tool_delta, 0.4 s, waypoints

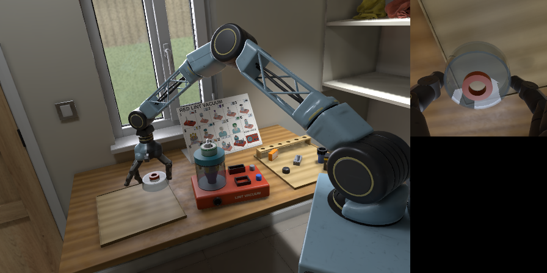R -289 624 1047, -1 100 0, -100 -1 -7, 102, tips 0 -65 176, 30 112 167, 0 60 179, -30 112 167. Base. Camera 699, -4 40 92, 99 10 0

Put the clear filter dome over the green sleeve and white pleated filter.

R515454408500499498485t500512500i500487507m500484499r500489507 B500500501
